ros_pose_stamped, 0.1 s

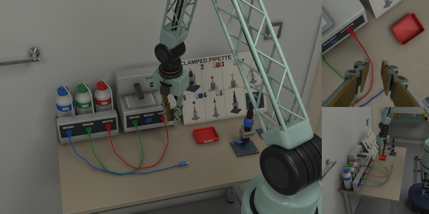R 211 -601 161, -6 -7 -100, -74 68 0, 30. Camera 565 694 1230, -18 -78 -60, -97 23 0
pose: {position: {x: 0.2112, y: -0.6011, z: 0.1610}, orientation: {x: 0.401, y: -0.915, z: 0.021, w: 0.042}}
gripper: {position: 0.0295}

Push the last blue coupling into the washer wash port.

pose: {position: {x: 0.2085, y: -0.5769, z: 0.1656}, orientation: {x: 0.327, y: -0.944, z: 0.013, w: 0.043}}
